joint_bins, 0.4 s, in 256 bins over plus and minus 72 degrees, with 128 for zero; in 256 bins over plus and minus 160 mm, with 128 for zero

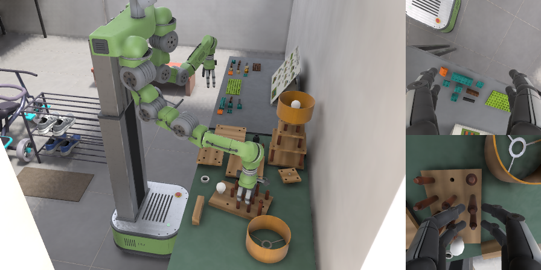R joints 19 19 51 23 143 114 -131, 583 -370 107, 0 0 -100, -26 -96 0, 28, tips 18 -22 147, 18 22 146, -18 22 147, -18 -22 146. L joints 62 -18 68 67 110 159 -20, 263 542 176, 0 0 -100, -37 93 0, 126, tips 18 74 147, 18 -74 147, -18 -74 147, -18 74 147. Torso joints 696. Base. Camera 578 -1464 1228, -14 79 -59, 98 18 1

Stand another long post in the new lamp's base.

128 128 127 128 128 127 128 42 128 132 128 128 125 128 128 124 128 128 131 128 128 128 128 128 128 128 128 255 128 128 128 128 128 128 128 128 128 128 128 128 128 128 128 128
